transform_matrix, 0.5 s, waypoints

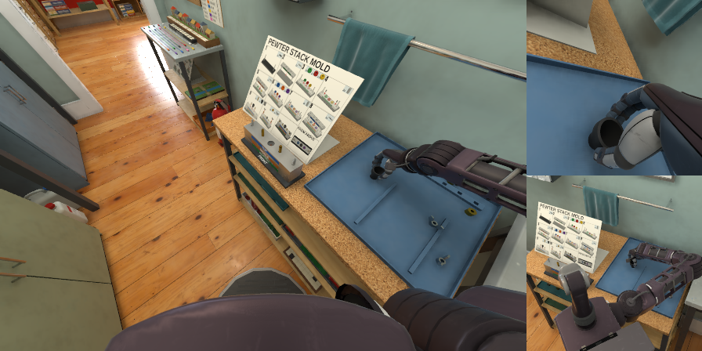R 454 -397 40, 0 0 -100, 99 -14 0, 35, tips 13 15 105, 20 62 105, 6 62 106, -8 33 56, -18 32 50. Base. Camera 122 -5 508, 57 -2 -82, -3 -100 0
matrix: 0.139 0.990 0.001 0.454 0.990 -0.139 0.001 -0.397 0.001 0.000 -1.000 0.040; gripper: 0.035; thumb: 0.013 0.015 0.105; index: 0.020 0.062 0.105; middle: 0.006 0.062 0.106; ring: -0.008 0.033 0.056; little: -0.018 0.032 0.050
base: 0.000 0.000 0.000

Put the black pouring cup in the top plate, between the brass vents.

gripper: 0.018; thumb: 0.014 0.031 0.102; index: 0.019 0.055 0.104; middle: 0.005 0.054 0.103; ring: -0.008 0.033 0.051; little: -0.017 0.033 0.045
